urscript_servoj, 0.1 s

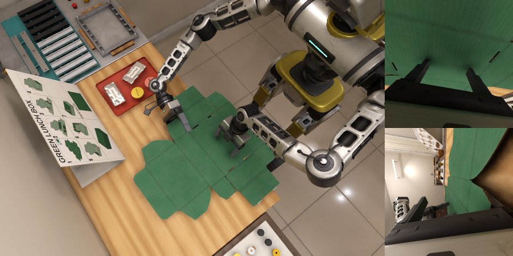R joints 52 34 -70 51 -28 64 -35, 543 -114 68, 12 97 -23, 28 -26 -92, 110. L joints 82 14 -112 101 -125 71 -78, 425 12 28, 35 2 -94, -5 100 0, 90. Torso joints 478. Base. Camera 719 194 1038, -21 -29 -93, -81 58 0
servoj([0.9095, 0.5856, -1.2230, 0.8901, -0.4898, 1.1118, -0.6182]) # right
rq_move(0) # right
servoj([1.4310, 0.2385, -1.9549, 1.7650, -2.1735, 1.2461, -1.3686]) # left
rq_move(47) # left
set_torso([0.478])
set_base([0.000, 0.000, 0.0000])

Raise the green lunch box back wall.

servoj([0.9100, 0.5850, -1.2231, 0.8882, -0.4903, 1.1129, -0.6185]) # right
servoj([1.4111, 0.2323, -1.9655, 1.7187, -2.1871, 1.2155, -1.3902]) # left
